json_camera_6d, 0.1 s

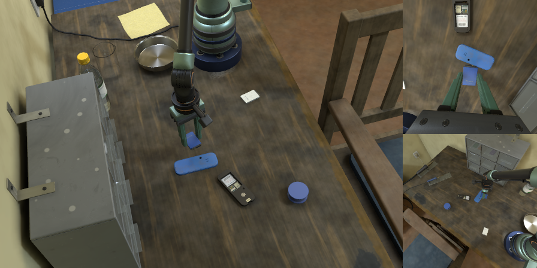R -27 11 1247, 7 60 80, -86 45 -26, 33. Camera 1067, -7 -60 -79
{"arm": {"position": [-0.027, 0.011, 1.247], "rotation": [0.514, 0.663, -0.544, -0.855, 0.446, -0.264], "gripper": 0.033}}

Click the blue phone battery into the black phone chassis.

{"arm": {"position": [0.012, 0.040, 1.220], "rotation": [0.554, 0.637, -0.536, -0.830, 0.474, -0.295], "gripper": 0.028}}
